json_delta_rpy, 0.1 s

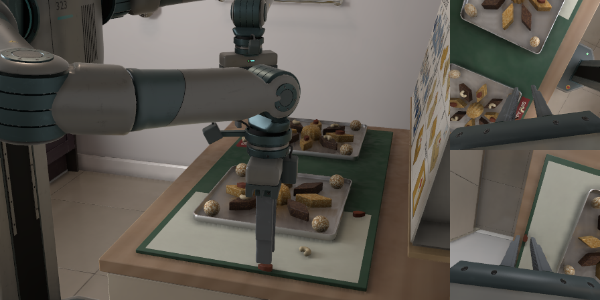R 621 -295 45, 0 0 -100, -12 99 0, 28. L 447 209 95, 0 0 -100, -84 -54 0, 34. Base. Camera 815 -1118 518, -29 90 -34, 95 31 0

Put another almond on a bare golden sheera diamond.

{"right": {"position": {"x": 0.1, "y": -1.0, "z": -5.0}, "rotation": {"roll": 0.0, "pitch": 0.0, "yaw": -1.0}}}
